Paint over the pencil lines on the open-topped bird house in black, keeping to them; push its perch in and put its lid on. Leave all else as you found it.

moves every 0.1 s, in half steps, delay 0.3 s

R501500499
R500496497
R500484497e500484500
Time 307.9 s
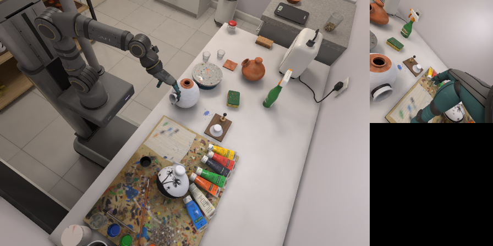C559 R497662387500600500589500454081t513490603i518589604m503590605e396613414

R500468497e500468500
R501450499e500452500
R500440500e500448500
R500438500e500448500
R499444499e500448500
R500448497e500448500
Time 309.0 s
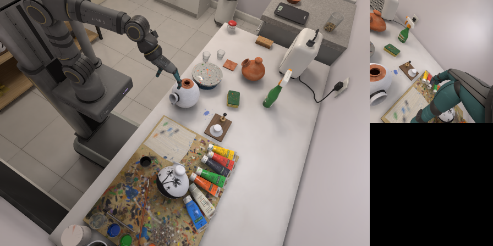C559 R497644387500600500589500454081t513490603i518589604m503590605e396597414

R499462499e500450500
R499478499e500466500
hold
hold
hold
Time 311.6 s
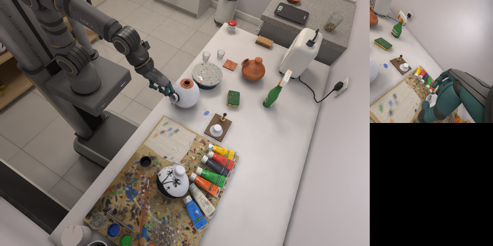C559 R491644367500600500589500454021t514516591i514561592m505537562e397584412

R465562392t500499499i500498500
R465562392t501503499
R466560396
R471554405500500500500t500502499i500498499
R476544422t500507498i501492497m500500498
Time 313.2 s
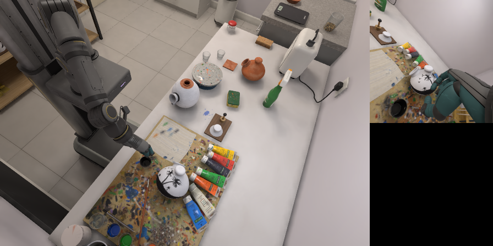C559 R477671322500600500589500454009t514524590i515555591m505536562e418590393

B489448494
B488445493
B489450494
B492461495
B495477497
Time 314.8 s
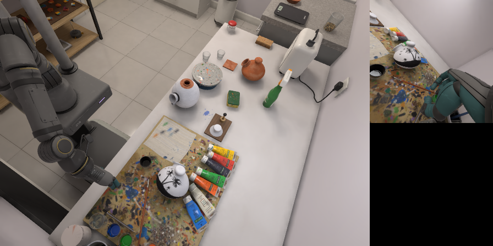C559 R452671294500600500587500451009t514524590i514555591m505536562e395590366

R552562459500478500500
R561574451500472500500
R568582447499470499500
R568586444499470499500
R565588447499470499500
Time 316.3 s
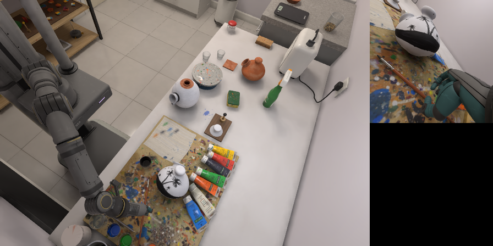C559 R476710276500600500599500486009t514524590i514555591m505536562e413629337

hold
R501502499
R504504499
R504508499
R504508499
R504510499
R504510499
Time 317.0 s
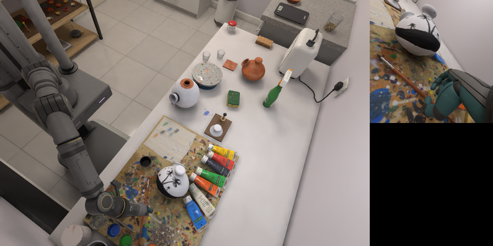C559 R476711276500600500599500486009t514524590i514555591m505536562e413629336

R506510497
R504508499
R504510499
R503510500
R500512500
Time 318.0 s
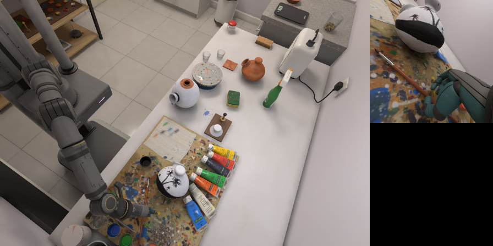C559 R478716275500600500599500486009t514524590i514555591m505536562e414634335

R500508500
R500506500
R499508499
R499508499
R499508499
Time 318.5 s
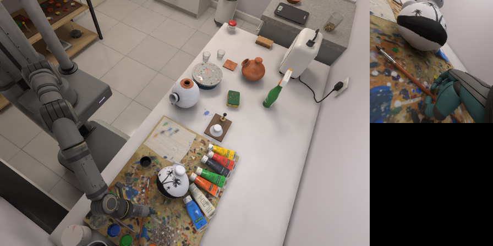C559 R478718275500600500599500486009t514524590i514555591m505536562e414635335

R500500500i500500501
hold
hold
hold
hold
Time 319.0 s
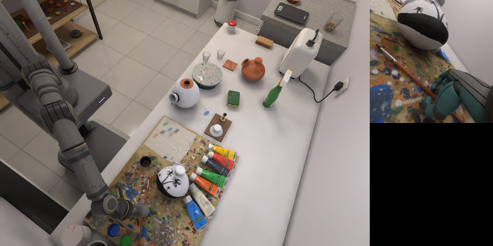C559 R478719275500600500599500486009t514524590i515555591m505536562e414636335

hold
hold
Rt500505500i500495500
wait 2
Ri500496500
Ri500496500
Rt500501501i500496501
Rt500503501i500496501
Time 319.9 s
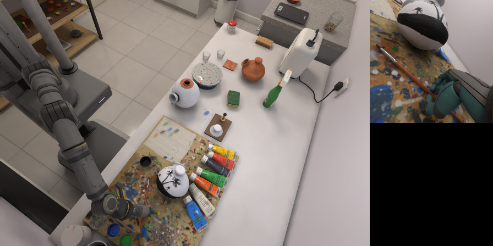C559 R478719275500600500599500486003t514528590i515550591m505536562e414636335

Rt500499500i500500501
Rt500501499i500499499m500500499
Rm500500498
Rt501504499i501497499m500500497
Rt501503499
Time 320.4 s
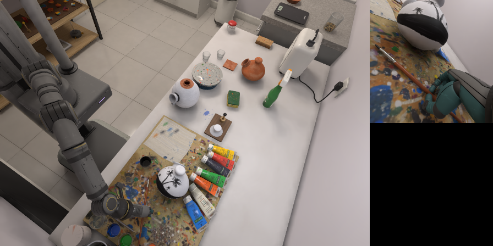C559 R478718275500600500599500486000t514529591i515547592m505536562e414636335

Rm500500498
Rm500500498
Ri500498499
hold
R500498500
R500496500
R500488500
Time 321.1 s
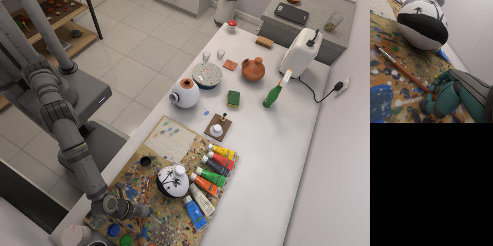C559 R478719275500600500599500486000t515530590i516546591m505536558e414636335

R500478500
R500450500
R500416500
R485398508500506500500
R463406525500516500500
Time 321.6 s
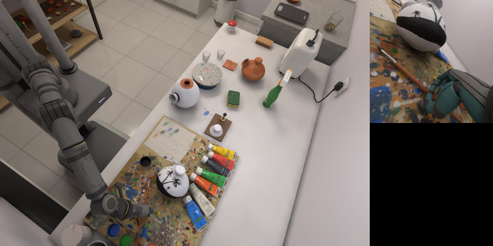C559 R478717275500600500599500486000t515530590i516546591m505536558e414635335

R435438545501528499500
R415470560503536500500
R401494570503542500500
R395506572501544501500
R398520572501540501500e441434542
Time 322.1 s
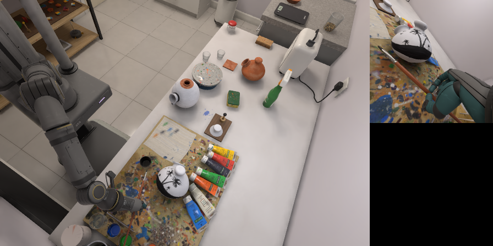C559 R473699279501600499597499478000t515530590i516546591m505536558e410616341

R401538570501532501500
R413554562503522503500
R428564551
R448558538
R466546525
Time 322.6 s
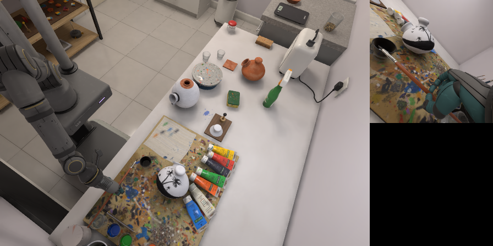C559 R451701294501600500586499449000t515530590i516546591m505536558e397599351

R481526512
hold
hold
hold
R501504499
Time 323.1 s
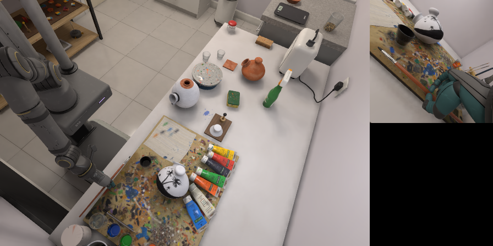C559 R439712302500600501584500445000t515530590i516546591m505536558e393599348

R506508497501498499500
R509518495503498497500
R512524492504496496500
R510528493
R509524495503496497500
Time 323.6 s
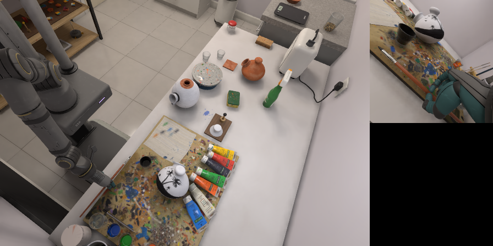C559 R440713301500600501584500446000t515530590i516546591m505536558e394600348

R506516497
R501508499
hold
hold
hold
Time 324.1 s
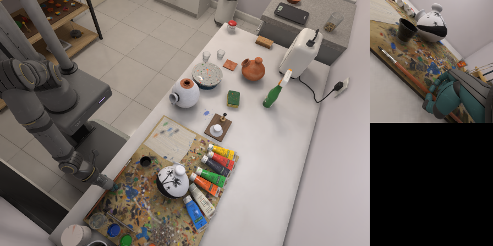C559 R441718300502600503585500448000t515530590i516546591m505536558e395604343

hold
Rt500501500i500499500
Rt500499500i500501500
Rt500498500i500502500
Rt500497500i500502500
Rt500497500i500503500
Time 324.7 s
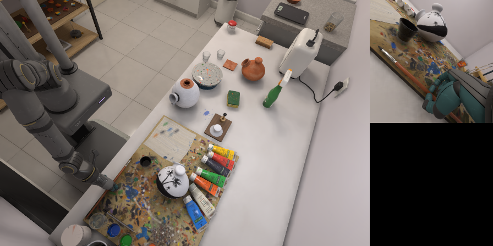C559 R441718300502600503585500448000t515530590i516546591m505536558e395604343

Rt500496500i499506500m500500501
Rt500498500m500500503
Rm500500504
hold
hold
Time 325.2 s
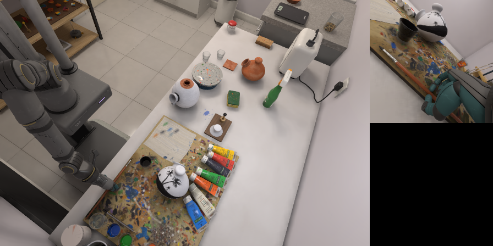C559 R441718300502600503585500448005t515526590i516550592m505536558e395604343

hold
R501496499m500500501
R501488499
R499480499
R499466499
R500458500
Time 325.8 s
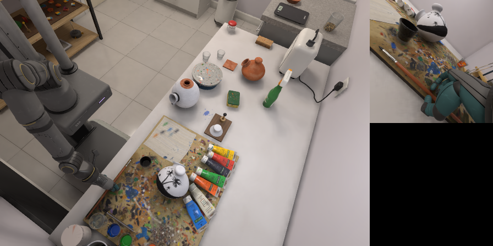C559 R441718300502600503585500448007t515525590i515554592m505536562e395604343

R501460499
R500472500
R500484500
hold
hold
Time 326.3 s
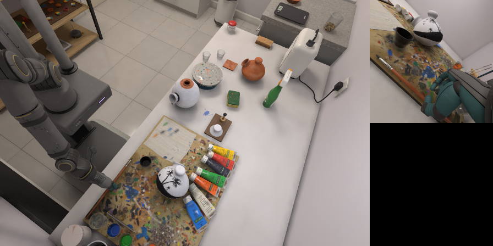C559 R441711300502600503585500448007t515525590i515554592m505536562e392600347

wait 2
Rt500497504i499504505m500500504
Rt500488511i499515512m499503517
Rt500476514i501527513m498521536
Rt499471509i502527507m498541536
Rt499477502i504519500m499549523
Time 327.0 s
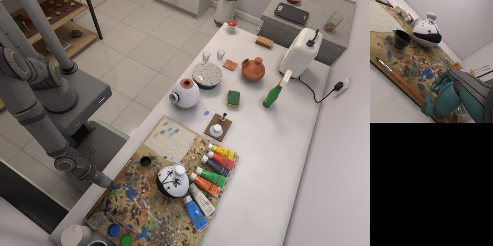C559 R441709300502600503585500448008t515525591i515555593m505536563e392599348

Rt498487498
Rt499494499i502503499m500518501
hold
Rm500502500
Rt500509501i500497500m500496499
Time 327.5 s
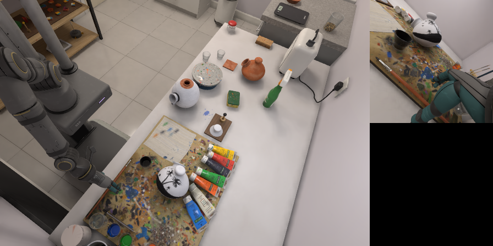C559 R441709300502600503585500448080t514492604i517587605m503584606e392599348

R500500500499500499500t500514501i500491500m500490499
R500500500497500497500t500515501i500490500m500488500e492500497
R497500503496500493500t500512500i500492499m500487500
R496500504493500490500t500512500i500492499m500487500
R497500505489498485500t500513500i500489500m500488500
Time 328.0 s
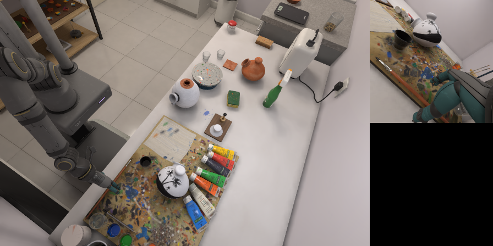C559 R441710300503600503585499448069t513500605i517580606m503583605e392599348

R497500505488498484500t500511500i500488500m500488500
R496500504487500482500t500504500i500489500m500490500
R493500504487500482500t500503500i500495500m500495500
R494500505487500482500t500500499i500499500m500501500
R494500505485498484500t500508498i500495499m500498499
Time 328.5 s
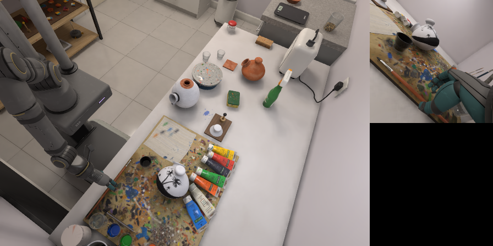C559 R441710301512599497585488449034t513517605i517564605m503564605e391599348

R494502505485498481500t500502500i500498500m500498500
R494502505487498482500t500505499i500496499
R494502503488500484500t500497501i500501501m500501501
R497500503489500488500i500501500m500500501
R497500503492500491500t500498501m500499500
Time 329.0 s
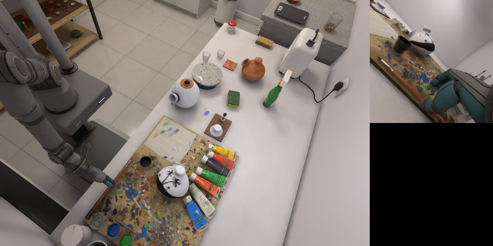C559 R440709302524596488583473451024t513522604i517558605m503560605e392600346

R499500501
hold
hold
R500500500
hold
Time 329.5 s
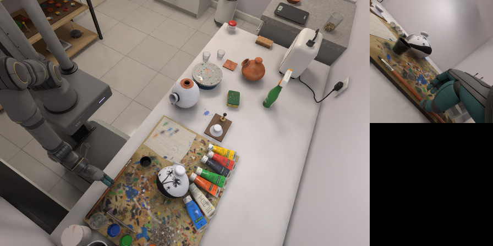C559 R439710302533592481580462454026t513520605i517559605m503559605e392602344

hold
R500502500
R500506500
R500512500499500499500
R501518499e518516490
R501522499e522520488
R501524499e525520489
R500522500e520518490
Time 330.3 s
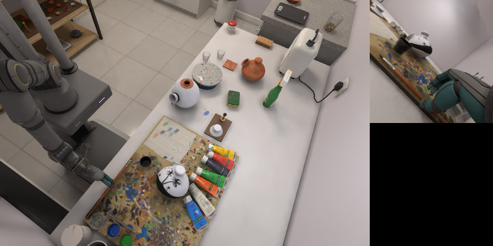C559 R439711303533592481580461454026t513520605i517559605m503558605e392603343

R500516500e519514494
R500510500e518510500
R500506500e515506502
Re510504502
hold
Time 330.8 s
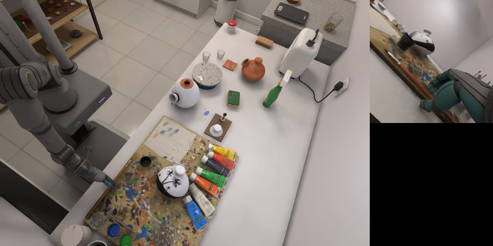C559 R439715302534592480580461454026t513520605i517559605m503558605e397607341

hold
Rt500503500i500498500m500497500
Rt500506500i500496500m500495500
R501500499m500495500
Rt500505500i500496500m501500500
Rt500505500i500496500m500501500
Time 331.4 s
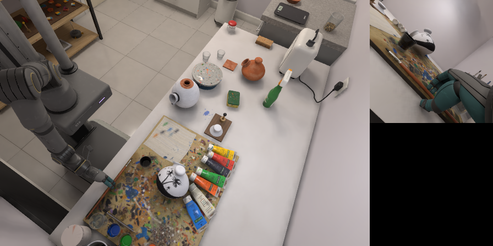C559 R439716303534592480580461454023t513522605i517558605m503557605e399608341

Rt499505500i500496500m500502500
Rt499505500i500496500
Rt500505500i500496500
Rt500505500i500496500
Rt500502499i500499500m500499500
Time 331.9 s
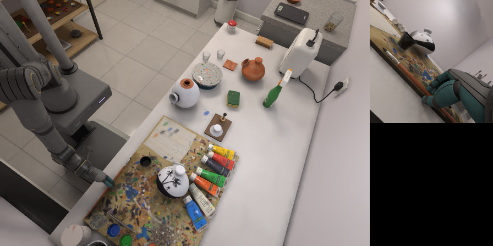C559 R439716302534592480580461454011t513530605i517552605m504556605e399608341

Rt500502499
hold
hold
hold
hold
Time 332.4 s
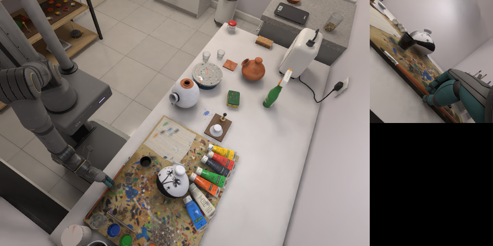C559 R439716302534592480580461454009t513532605i517550606m504555605e399608341

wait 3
R500496500
R500492500
R500484500
R500474500503498503500t501503499i500498499m500499500
R500456500511498515500
R501436499518498527500
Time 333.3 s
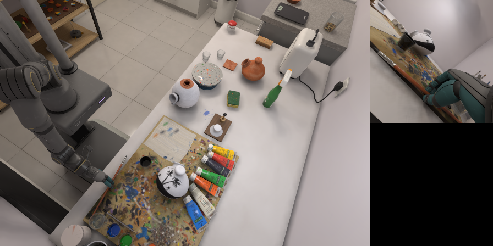C559 R439715302534592480580461454008t512532605i517550606m504555605e398607341

R501426501522498537500
R500424500522498539500t500501500
R500426500522498539500
R499430496519500536500
R502434496511504539500
